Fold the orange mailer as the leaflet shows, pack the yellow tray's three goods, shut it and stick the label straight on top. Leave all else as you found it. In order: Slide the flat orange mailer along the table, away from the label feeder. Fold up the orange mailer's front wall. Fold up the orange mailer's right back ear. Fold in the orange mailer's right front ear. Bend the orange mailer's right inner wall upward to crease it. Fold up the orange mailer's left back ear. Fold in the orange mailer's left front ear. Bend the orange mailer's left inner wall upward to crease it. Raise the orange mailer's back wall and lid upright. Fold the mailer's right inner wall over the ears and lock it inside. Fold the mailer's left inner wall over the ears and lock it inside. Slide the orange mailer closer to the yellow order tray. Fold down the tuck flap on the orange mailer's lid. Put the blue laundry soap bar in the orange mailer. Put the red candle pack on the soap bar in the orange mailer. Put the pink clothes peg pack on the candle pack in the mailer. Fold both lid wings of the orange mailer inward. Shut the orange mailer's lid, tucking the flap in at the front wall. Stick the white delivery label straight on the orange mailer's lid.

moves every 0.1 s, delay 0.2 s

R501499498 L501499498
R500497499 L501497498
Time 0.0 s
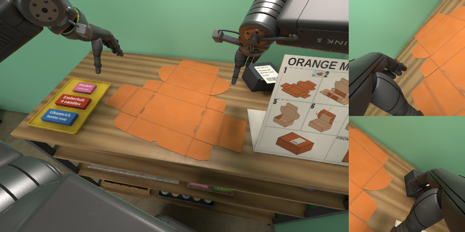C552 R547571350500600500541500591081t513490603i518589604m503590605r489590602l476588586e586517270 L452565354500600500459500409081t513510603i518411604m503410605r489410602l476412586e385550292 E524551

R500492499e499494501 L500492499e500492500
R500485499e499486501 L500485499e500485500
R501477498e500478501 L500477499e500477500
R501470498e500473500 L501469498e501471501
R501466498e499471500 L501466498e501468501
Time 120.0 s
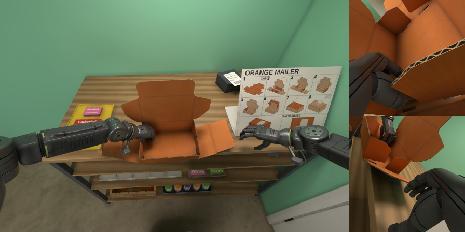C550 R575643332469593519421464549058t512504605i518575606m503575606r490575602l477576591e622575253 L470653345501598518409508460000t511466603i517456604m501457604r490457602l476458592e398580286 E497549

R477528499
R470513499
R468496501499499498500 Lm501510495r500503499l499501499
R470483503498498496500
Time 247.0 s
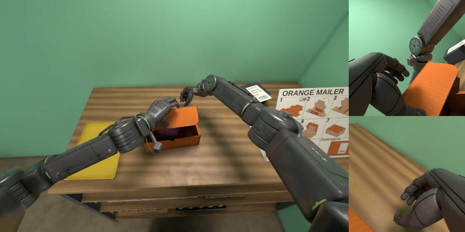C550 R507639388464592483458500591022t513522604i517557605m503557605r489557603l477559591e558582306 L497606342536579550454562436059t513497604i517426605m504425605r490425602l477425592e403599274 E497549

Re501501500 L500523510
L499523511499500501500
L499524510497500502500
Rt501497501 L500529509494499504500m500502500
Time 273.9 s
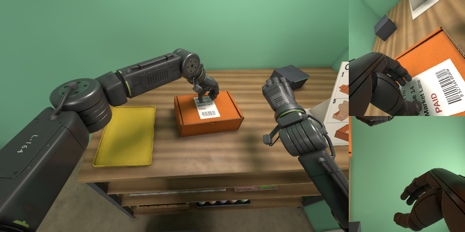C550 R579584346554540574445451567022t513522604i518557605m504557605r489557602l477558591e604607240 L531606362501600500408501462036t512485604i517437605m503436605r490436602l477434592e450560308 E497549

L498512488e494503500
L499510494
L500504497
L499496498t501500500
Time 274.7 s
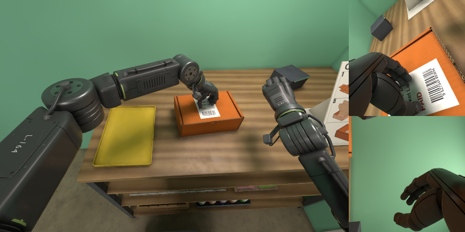C550 R579584347554540574445451567022t513522604i518557605m504557605r489557602l477558591e604607240 L530608357501600500408501462036t513485604i517437605m503437605r490436602l477434592e446559308 E497549

L502505473
L502510481
L501512490
L500509495
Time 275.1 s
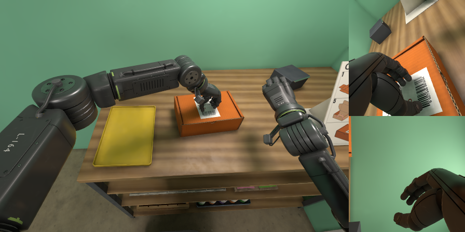C550 R579584347554540574445451567022t513522604i518557605m504557605r489557602l477558591e604607240 L531608350501600501408501462036t513485604i517437605m503437605r490436602l477434592e442559308 E497549

L499502498
L499491498
L497478499i500499500
L490467500500499500500e491480501
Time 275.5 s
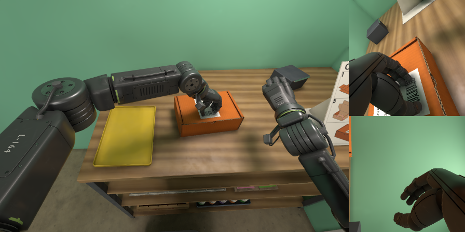C550 R579584347554540574445451567022t513522604i518557605m504557605r489557602l477558591e604607240 L532610348501600501408501462036t512485604i517437605m503437605r490436602l477434592e442560308 E497549

L479464499500498500500
L463469499501496499500
L450476500501494498500
L441481500501493498500
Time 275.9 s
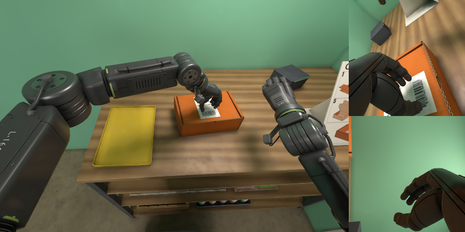C550 R579584346554540574445451567022t513522604i518557605m504557605r489557602l477558591e604607240 L528600348501600501408501461036t513485604i517436605m503437605r490436602l477434592e436553308 E497549

L438484500500493499500e446493486
L437484500500493499500e448492482
L437484500500493499500e449492479
L437484500500493499500e452494477
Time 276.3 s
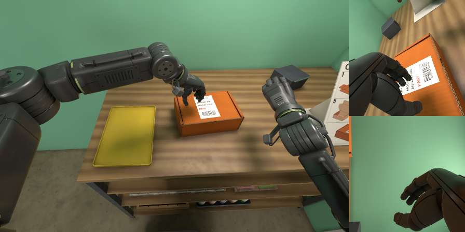C550 R579584347554540574444451567022t513522604i518557605m504557605r489557602l477558591e604607240 L510594349503600502411504454036t513485604i517436605m503437605r490436602l477434592e419551304 E497549

L440485500500494499500e456497476
L456489500500496499500e468498481
hold
L491498499500499500500
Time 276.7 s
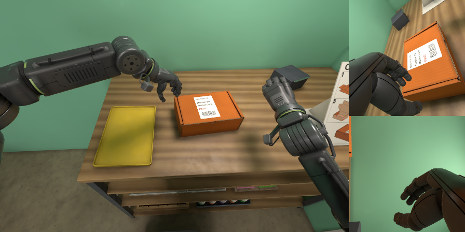C550 R579584347554540574444451567022t513522604i518557605m504557605r489557602l477558591e604607240 L491589349504600503415505447036t513485604i517436605m503437605r490436602l477434592e404549296 E497549

hold
hold
hold
hold
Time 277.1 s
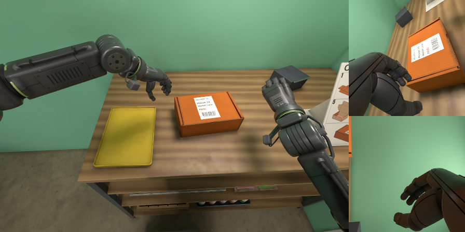C550 R579585347554540574445451567022t513522604i518557605m504557605r489557602l477558591e604607240 L487589349505600503416506446036t513485604i517436605m503437605r490436602l477434592e403550295 E497549

hold
hold
hold
hold
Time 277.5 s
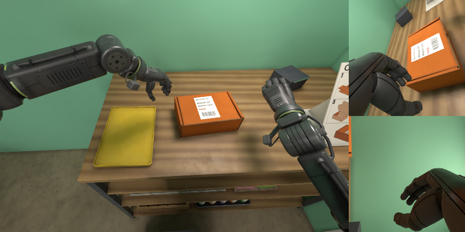C550 R579585347554540574445451567022t513522604i518557605m504557605r489557602l477558591e604607240 L487589349505600503416505446036t513485604i517436605m503437605r490436602l477434592e403550295 E497549

hold
hold
hold
hold
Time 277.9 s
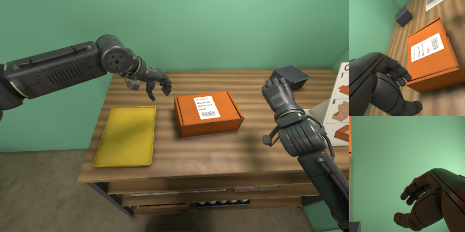C550 R579585347554540574445451567022t513522604i518557605m504557605r489557602l477558591e604607240 L487589349505600503416505446036t513485604i517436605m503437605r490436602l477434592e403550295 E497549

done
